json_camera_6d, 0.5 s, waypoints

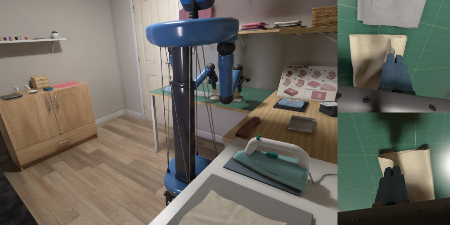R 626 -194 1760, 29 73 61, -54 66 -53, 2. L 434 -235 1898, 29 73 61, 54 -66 53, 2. Base. Camera 1380, -6 -93 -36
{"right": {"position": [0.626, -0.194, 1.760], "rotation": [0.793, 0.174, -0.584, -0.535, 0.656, -0.531], "gripper": 0.002}, "left": {"position": [0.434, -0.235, 1.898], "rotation": [-0.793, -0.176, 0.583, 0.536, -0.657, 0.531], "gripper": 0.002}, "base": [0.000, 0.000, 0.000]}

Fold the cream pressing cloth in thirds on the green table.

{"right": {"position": [0.604, -0.146, 1.742], "rotation": [0.793, 0.175, -0.584, -0.547, 0.627, -0.555], "gripper": 0.002}, "left": {"position": [0.413, -0.188, 1.880], "rotation": [-0.794, -0.179, 0.581, 0.546, -0.630, 0.552], "gripper": 0.000}, "base": [0.000, 0.000, 0.000]}
